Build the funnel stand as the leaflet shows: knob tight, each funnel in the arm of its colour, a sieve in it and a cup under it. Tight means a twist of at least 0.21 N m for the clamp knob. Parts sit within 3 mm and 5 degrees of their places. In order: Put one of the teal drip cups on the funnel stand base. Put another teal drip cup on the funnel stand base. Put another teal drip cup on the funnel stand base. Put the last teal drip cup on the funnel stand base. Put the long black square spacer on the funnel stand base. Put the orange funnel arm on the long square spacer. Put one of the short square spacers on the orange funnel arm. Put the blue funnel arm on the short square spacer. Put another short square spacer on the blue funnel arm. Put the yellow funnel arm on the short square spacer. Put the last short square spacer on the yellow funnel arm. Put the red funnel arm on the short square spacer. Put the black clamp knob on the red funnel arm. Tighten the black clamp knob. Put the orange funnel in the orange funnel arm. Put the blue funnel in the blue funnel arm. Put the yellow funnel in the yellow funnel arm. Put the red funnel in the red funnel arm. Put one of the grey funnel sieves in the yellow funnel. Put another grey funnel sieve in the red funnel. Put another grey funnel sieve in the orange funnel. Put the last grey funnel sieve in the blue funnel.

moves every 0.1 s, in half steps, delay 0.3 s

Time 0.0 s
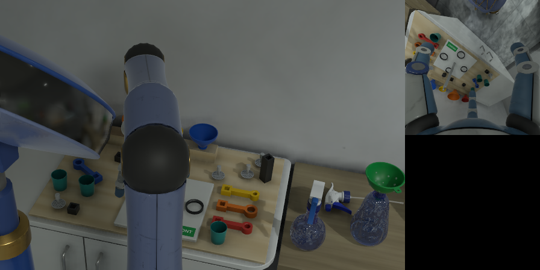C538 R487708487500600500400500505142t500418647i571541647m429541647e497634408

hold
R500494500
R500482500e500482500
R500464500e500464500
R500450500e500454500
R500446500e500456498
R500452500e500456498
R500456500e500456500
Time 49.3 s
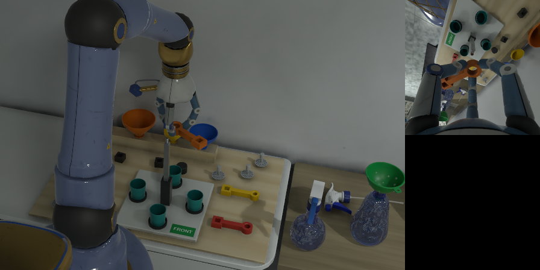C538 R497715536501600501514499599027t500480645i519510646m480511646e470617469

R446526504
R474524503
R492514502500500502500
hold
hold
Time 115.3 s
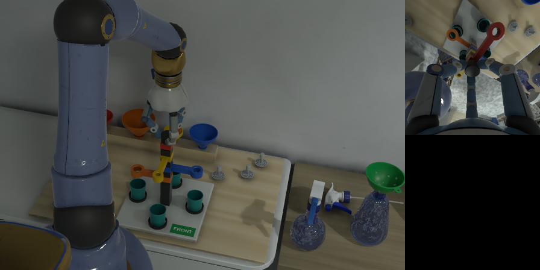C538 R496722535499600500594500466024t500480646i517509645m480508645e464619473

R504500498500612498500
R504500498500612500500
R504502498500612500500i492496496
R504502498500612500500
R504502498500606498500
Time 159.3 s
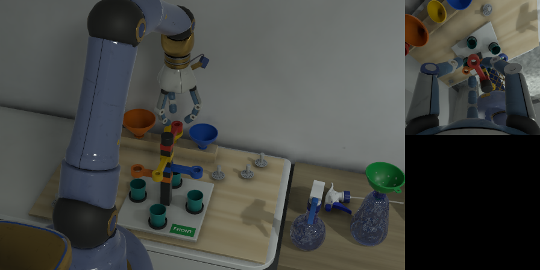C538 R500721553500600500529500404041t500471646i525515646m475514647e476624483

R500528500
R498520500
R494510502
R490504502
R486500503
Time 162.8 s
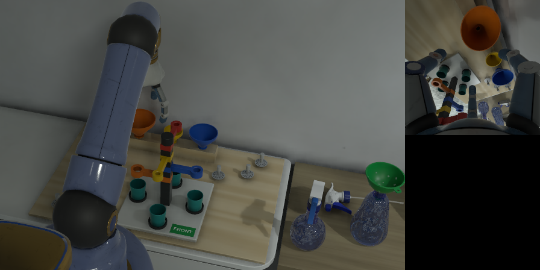C538 R478740584500600500590500544105t500439647i553530647m448530647e481647509

R479534529502478500500
R489518514502494500500
hold
R500498502500500500500
R500498500
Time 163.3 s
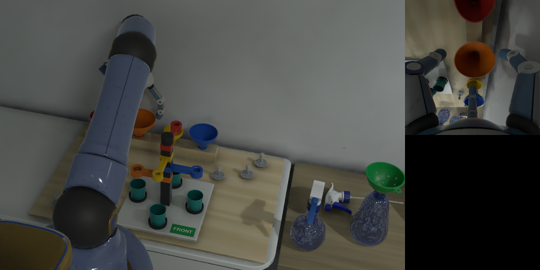C538 R472750594500600500567500574105t500439647i553530647m448530647e479660517

hold
hold
R504506500
R506514500
R506520500
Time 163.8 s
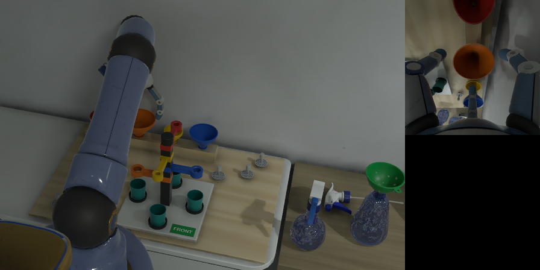C538 R472749594500600500567500574105t500439647i553530647m448530647e479660517

R504522500
R504522500
R502518500
hold
hold
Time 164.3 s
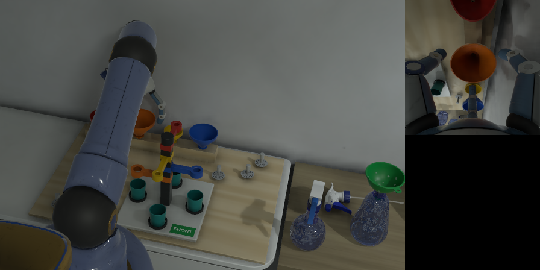C538 R473754594500600500567500574105t500439647i553530647m448530647e479663518

R500500500
hold
Rt500503500i498499500m502499500
Rt500509500i493496500m507496500
Rt500512500i490494500m510495500
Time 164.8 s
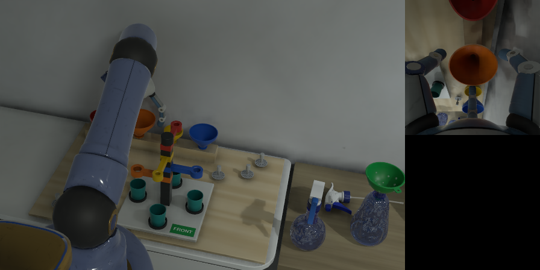C538 R473756594500600500567500574105t500439647i553530647m448530647e479663518

Ri491495500m509495500
Rt500496500i498499500m502499500
Rt500501500i492496500m507495500
Rt500506500i487492499m513493499
Rt500509499i485492498m515492498
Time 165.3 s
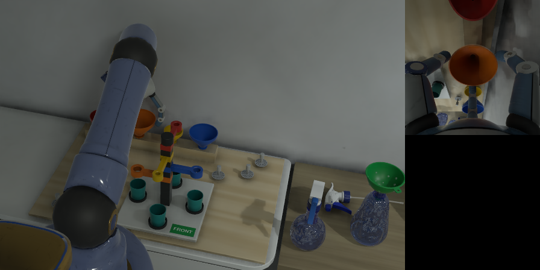C538 R473756594500600500567500574093t500446647i548528647m453527647e479663518

R500496500e508500498
R500478500i486493499
R500458498t500509500m514494499
R498448488
R499448474500498500500
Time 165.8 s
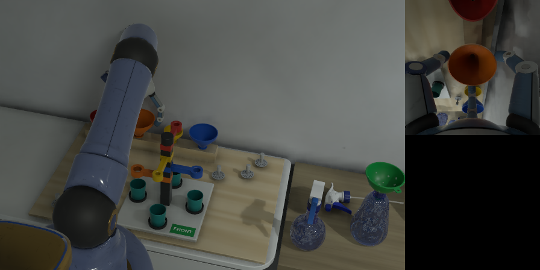C538 R473754594500600500567500574090t500445646i546526647m454525647e480663518

R500454442500490500500
R499460410500478500500
R504456386498462500500
R507450376498448502500
R511446374498440502500
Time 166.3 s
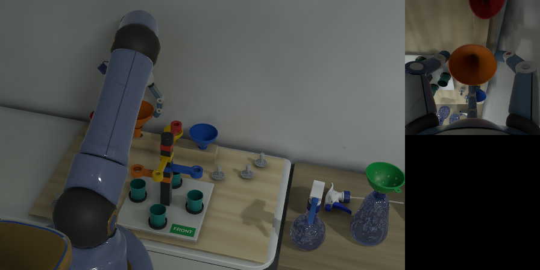C538 R473742583501600501562499579090t500446647i547526647m455525647e482647508

R513444374496438500500
R517450381496446500500e504438396
R516460391496456500500e496448402
R515480415496472500500
R510496444
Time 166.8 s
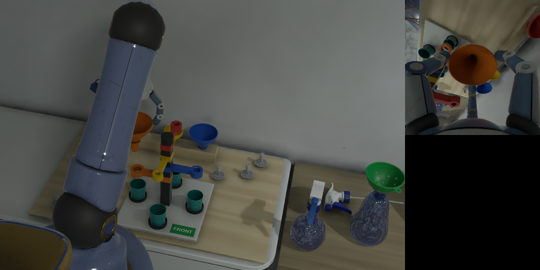C538 R475729552500600502517498598090t500446647i547526647m455525647e484625481

R505504474496496500500
R502502490498498500500
hold
hold
R500512502496500502500
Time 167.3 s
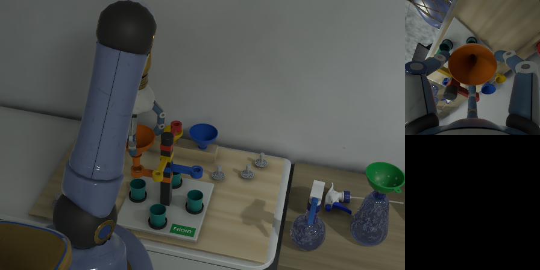C538 R477727538500600501504499600090t500446647i547526647m455525647e482620470

R502524502492500502500
R502538502
R500542500
R498538498
R498526498
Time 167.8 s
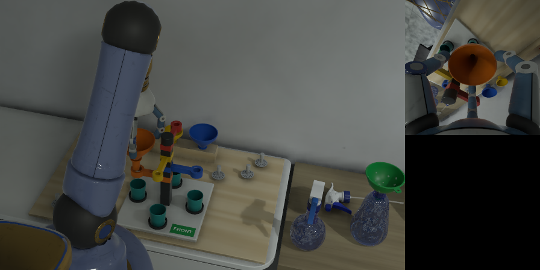C538 R478732539499600497504503600090t500446647i547526647m455525647e484622475

R500514500
hold
hold
R498500498
Rt500506500i489495499m510495499
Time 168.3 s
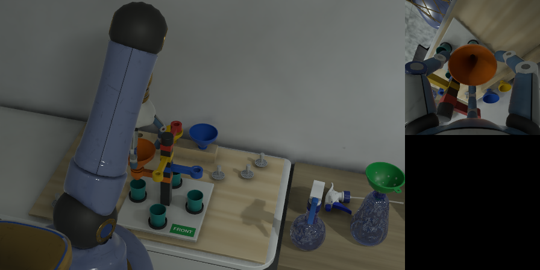C538 R478738539500600497504503600090t500446647i546526647m455526647e486624478

Rt500502500i496498500m504498500
R500502500t500499500i501500500m500500501
R500500500t500499500m500501500
Rt500498500i502501500m499501500
R500496500t500498500i502501500m499501500
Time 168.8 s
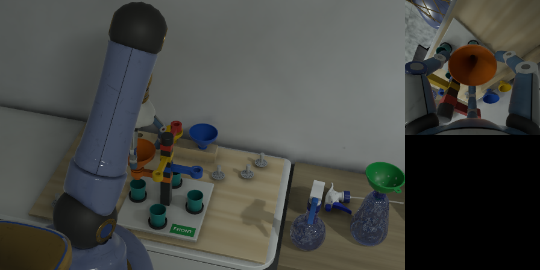C538 R478738538500600497504503600092t500445647i547527647m453526647e486624478

R500494500t500495500i504503500m495503500
R500480504t500496500m496503500
R498468510
R497464530
R500470552500502500500
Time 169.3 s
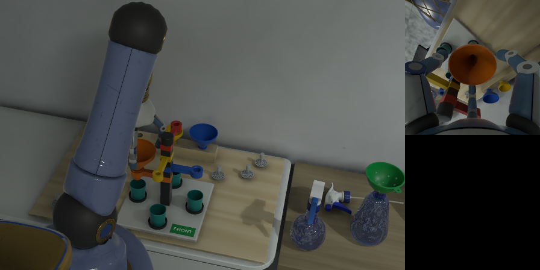C538 R477736539499600497504503600102t500440647i551529647m449529647e485623477

R515480581500504500500
R532490599502508500500
R552502610502510500500
R566512611502510500500e537568573
R576522605504510498500e537576571
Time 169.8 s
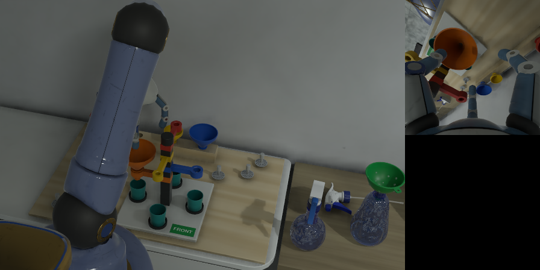C538 R480729554499600497507503600104t500440647i552530647m448530647e488628485

R582532597504512498500
R589546583504512498500
R591558568504510498500
R588566543504508498500
R579570521504506498500
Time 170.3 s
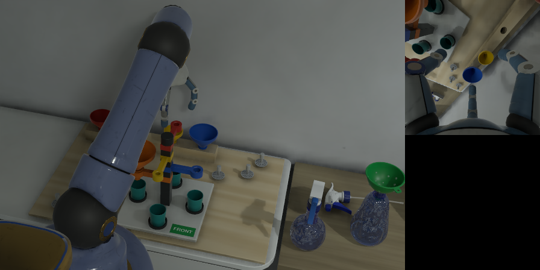C538 R500736580498600498517503599104t500440647i552530647m448530647e497649504

R558560504
R536542495
R516520495
hold
hold
